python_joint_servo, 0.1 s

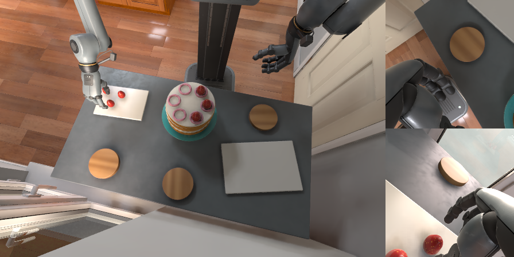R joints 18 104 -57 116 44 -20 60, 499 -448 884, 0 0 -100, 100 0 0, 33, tips 17 13 124, 27 80 125, 6 44 75, -13 40 67. L joints 102 98 -100 128 -67 70 -46, 396 147 1068, 1 -74 -67, 1 -67 74, 51, tips 17 -13 123, 27 -80 124, 6 -81 124, -16 -80 121. Torso joints 671. Base. Camera 841 -39 1614, -32 -4 -95, -11 99 0
right.servo_j([0.319, 1.824, -0.987, 2.027, 0.764, -0.348, 1.053])
right.gripper.move(0.033)
right.move_thumb(0.017, 0.013, 0.124)
right.move_index(0.027, 0.080, 0.125)
right.move_middle(0.006, 0.044, 0.075)
right.move_ring(-0.013, 0.040, 0.067)
left.servo_j([1.782, 1.715, -1.747, 2.226, -1.171, 1.228, -0.810])
left.gripper.move(0.051)
left.move_thumb(0.017, -0.013, 0.123)
left.move_index(0.027, -0.080, 0.124)
left.move_middle(0.006, -0.081, 0.124)
left.move_ring(-0.016, -0.080, 0.121)
torso.move(0.671)
base.move(0.000, 0.000, 0.000)

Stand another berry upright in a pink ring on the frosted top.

right.servo_j([0.294, 1.777, -0.987, 1.992, 0.700, -0.343, 1.083])
right.gripper.move(0.026)
right.move_thumb(0.017, 0.018, 0.124)
right.move_index(0.026, 0.075, 0.125)
right.move_middle(0.006, 0.044, 0.074)
right.move_ring(-0.013, 0.041, 0.066)
left.move_index(0.027, -0.081, 0.124)
left.move_ring(-0.015, -0.080, 0.121)
